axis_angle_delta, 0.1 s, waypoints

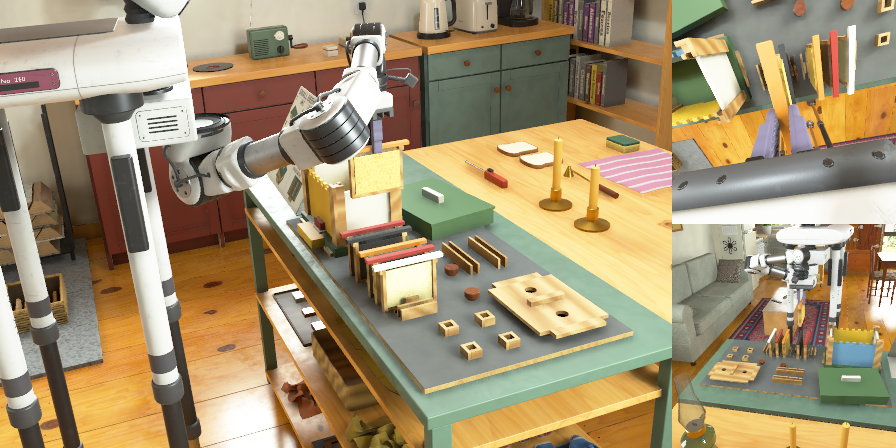R 605 68 317, 1 0 -100, 14 -99 0, 13. Base. Camera 236 -1453 807, 16 91 -39, 98 -21 -7

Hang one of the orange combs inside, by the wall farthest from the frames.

position: -0.6 4.7 2.4; rotation: 0.03 -0.26 -0.97 0.5; gripper: 0.7
base: 0.0 0.0 0.0
